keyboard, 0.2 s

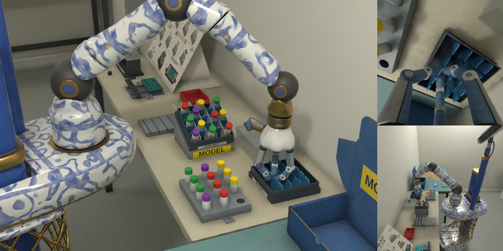R 208 775 1179, -4 100 -1, 94 4 33, 14, tips 0 -16 146, 13 8 146, -13 7 146. Base. Camera 818, -1 47 88, 100 2 0

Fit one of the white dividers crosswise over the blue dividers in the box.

> r8
